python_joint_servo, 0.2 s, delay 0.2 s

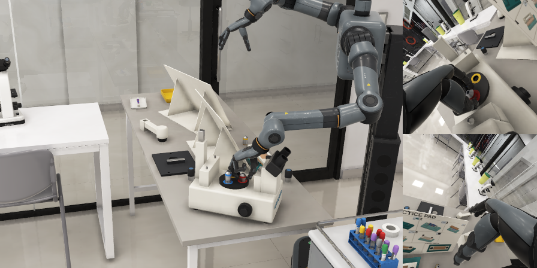R joints 97 38 -66 87 -113 87 -111, 562 68 493, 0 0 -100, 100 0 0, 96, tips 17 -13 122, 29 106 123, 6 107 125, -18 107 121. L joints -16 54 9 92 70 -49 -22, 448 556 138, -1 -2 -100, -99 14 1, 27, tips 18 -26 123, 26 -69 125, 6 -69 125, -13 -40 61. Torso joints 845. Base. Camera 280 2343 1059, 17 -90 -39, -98 -19 2
right.servo_j([1.689, 0.667, -1.158, 1.522, -1.967, 1.516, -1.944])
right.gripper.move(0.096)
right.move_thumb(0.017, -0.013, 0.122)
right.move_index(0.029, 0.106, 0.123)
right.move_middle(0.006, 0.107, 0.125)
right.move_ring(-0.018, 0.107, 0.121)
left.servo_j([-0.275, 0.945, 0.155, 1.605, 1.218, -0.858, -0.383])
left.gripper.move(0.027)
left.move_thumb(0.018, -0.026, 0.123)
left.move_index(0.026, -0.069, 0.125)
left.move_middle(0.006, -0.069, 0.125)
left.move_ring(-0.013, -0.040, 0.061)
torso.move(0.845)
base.move(0.000, 0.000, 0.000)

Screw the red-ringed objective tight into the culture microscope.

right.servo_j([1.689, 0.664, -1.160, 1.519, -1.969, 1.515, -1.944])
left.servo_j([-0.234, 0.616, 0.166, 1.725, 0.279, -1.038, 0.667])
left.gripper.move(0.030)
left.move_thumb(0.017, -0.024, 0.123)
left.move_index(0.025, -0.071, 0.125)
left.move_middle(0.006, -0.071, 0.124)
left.move_ring(-0.013, -0.040, 0.066)
